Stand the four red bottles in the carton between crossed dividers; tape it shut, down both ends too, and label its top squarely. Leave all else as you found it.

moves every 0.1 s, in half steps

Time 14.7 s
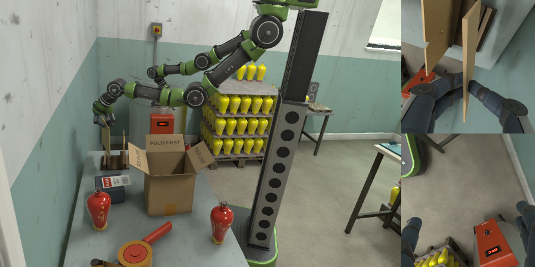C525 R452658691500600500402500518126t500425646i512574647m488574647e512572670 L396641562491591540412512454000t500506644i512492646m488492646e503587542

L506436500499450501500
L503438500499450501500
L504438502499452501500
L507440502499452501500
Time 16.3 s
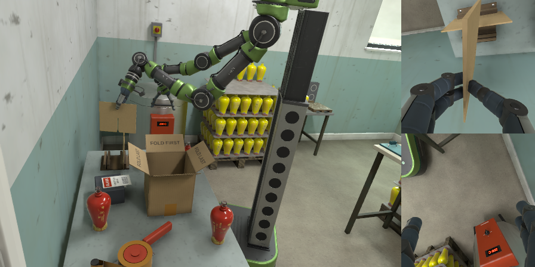C525 R452658691500600500402500518126t500425646i512574647m488574647e512572670 L412618567459591506503508400000t500506644i512492646m488492646e513593554

L550508514499460499500
L539514511499468499500
L524512505t500482490i500518491m500518491
L513508502500490500500
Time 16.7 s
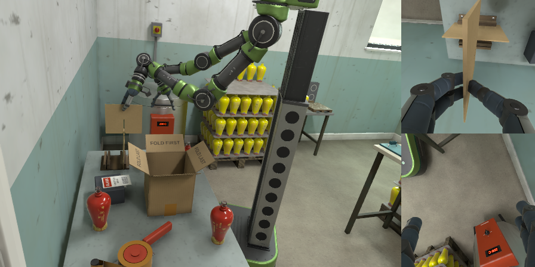C525 R452658691500600500402500518126t500425646i512574647m488574647e512572670 L418620568458591499520508402000t500506644i512492646m488492646e515594557

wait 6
L501500499
hold
hold
L500504494506502500500
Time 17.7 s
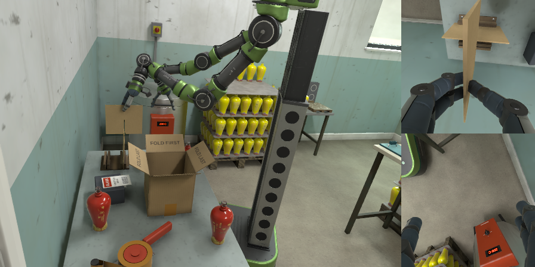C525 R452658691500600500402500518126t500425646i512574647m488574647e512572670 L418621569458591498521508402000t500506644i512492646m488492646e515594557

L502508493510502502500
L500518492510502502500
L503524494
L502530496
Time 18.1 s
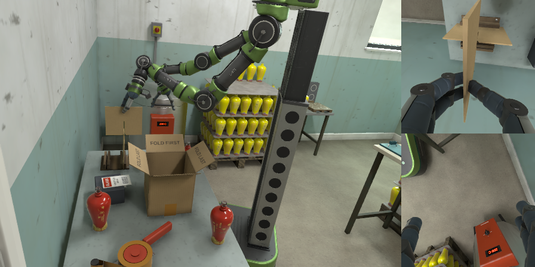C525 R452658691500600500402500518126t500425646i512574647m488574647e512572670 L418623568458591503520512403000t500506644i512492646m488492646e517595555

L503532497
L501532499
L501536499
L501542499
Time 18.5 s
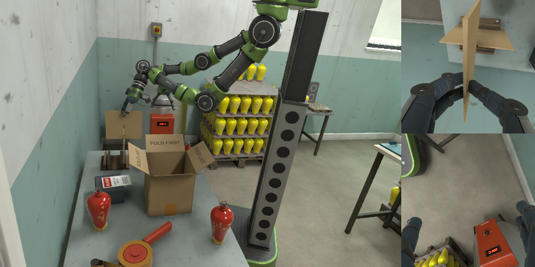C525 R452658691500600500402500518126t500425646i512574647m488574647e512572670 L418629568458591503520512403000t500506644i512492646m488492646e518596555

L501550499
L503558497
L501562499
L501562499
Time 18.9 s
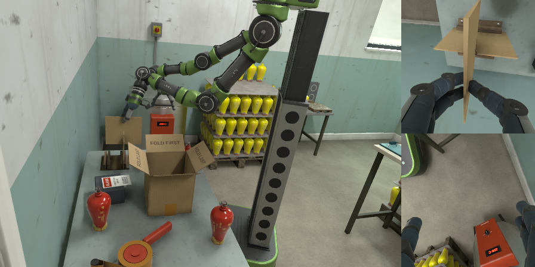C525 R452658691500600500402500518126t500425646i512574647m488574647e512572670 L418637568458591503520513403000t500506644i512492646m488493646e519597554

L500562497
L494560497502500496500
L490556495502500493500
L485550495503500492500
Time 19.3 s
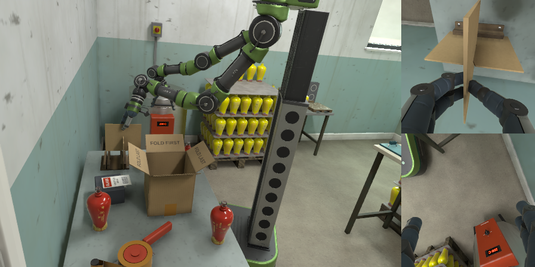C525 R452658691500600500402500518126t500425646i512574647m488574647e512572670 L417647568459591504520513403000t500506644i512492646m488493646e518596554

L483546493503500492500
L488532495
hold
L500506497
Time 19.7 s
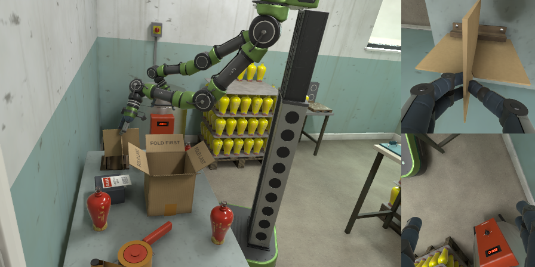C525 R452658691500600500402500518126t500425646i512574647m488574647e512572670 L414653567462592505520513403000t500506644i512492646m488493646e515594554

hold
hold
L501498499t500491496i500509496m500509496
L499496499t500501500i500501500m500501500
L488498495499500499500t500501500i500499500m500499500
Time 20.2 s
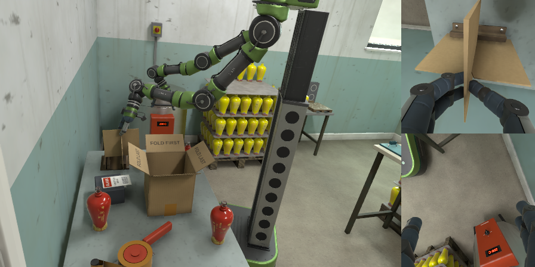C525 R452658691500600500402500518126t500425646i512574647m488574647e512572670 L414653567462593505520513403000t500508645i512492646m488492646e514594554

L472498493497500497500t500502500i500497500m500497500
L459500491494498497500t500503500i500496500m500496500
L454500491494498497500t500505500i500495500m500495500
L457500491494498497500t500505500
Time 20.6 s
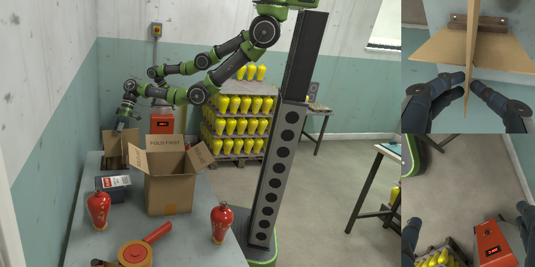C525 R452658691500600500402500518126t500425646i512574647m488574647e512572670 L408653566464593502521510403008t500512645i512487646m488487646e508589556

L462498491i500497500
L476498495499498499500t500503501
Lm500499500
hold
